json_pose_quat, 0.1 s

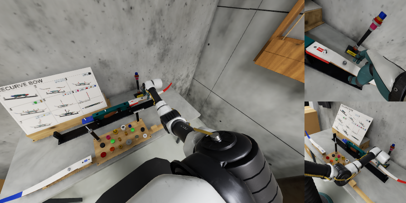R 628 -374 122, 1 13 -99, 99 -12 -1, 51, tips 15 14 124, 24 80 125, 6 80 125, -10 40 65, -21 39 59. Base. Head -34 47. Camera 60 -50 756, 56 -38 -73, -57 -82 0
{"arm": {"position": [0.628, -0.374, 0.122], "rotation": [0.045, -0.748, -0.661, -0.046], "gripper": 0.051, "thumb": [0.015, 0.014, 0.124], "index": [0.024, 0.080, 0.125], "middle": [0.006, 0.080, 0.125], "ring": [-0.010, 0.040, 0.065], "little": [-0.021, 0.039, 0.059]}, "base": [0.000, 0.000, 0.000], "head": [-0.601, 0.820]}

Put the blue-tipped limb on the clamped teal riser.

{"arm": {"position": [0.592, -0.373, 0.139], "rotation": [0.039, -0.780, -0.623, -0.033], "ring": [-0.010, 0.040, 0.066], "little": [-0.022, 0.039, 0.058]}}
